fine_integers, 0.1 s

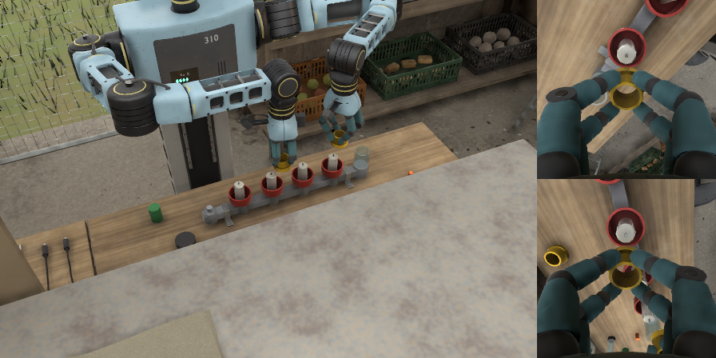R 355 121 955, 0 0 -100, -97 26 0, 8, tips 19 -12 130, 19 11 130, -19 12 130, -19 -13 130. L 333 286 955, 0 0 -100, -81 -58 0, 10, tips 18 13 131, 19 -13 131, -19 -15 130, -19 15 130. Base. Camera 1196 -219 1783, -67 24 -70, 37 93 -3
35487,12056,95455,19108,-24911,26,751,1926,-1249,12965,1857,1121,13001,-1857,1212,12980,-1857,-1255,12994,33262,28568,95489,27933,-14319,0,974,1823,1280,13108,1857,-1313,13108,-1857,-1487,13022,-1857,1474,13026,0,0,0

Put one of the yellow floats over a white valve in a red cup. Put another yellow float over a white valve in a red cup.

35122,10640,95031,19103,-24909,23,0,1889,-814,12805,1857,349,12704,-1857,469,12692,-1857,-457,12684,34081,27440,95051,27931,-14320,-8,788,1815,1176,13080,1857,-1136,13060,-1857,-1492,13126,-1857,1391,13041,-1,1,2
